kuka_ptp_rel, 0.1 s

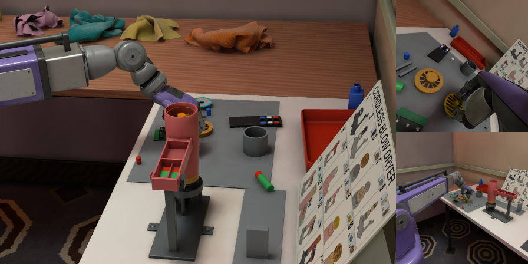R joints -39 91 61 -20 -58 34, 582 373 40, 1 0 -100, 99 17 1, 22, tips 15 29 122, 24 66 123, 7 66 123, -9 31 78, -18 32 70. Torso joints 498. Base. Camera 1076 -865 795, -31 82 -49, 94 33 -4

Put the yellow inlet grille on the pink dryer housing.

PTP_REL {A1 0.04, A2 -0.33, A3 0.1, A4 -0.05, A5 0.33, A6 0.09}
GRIP(21.7)
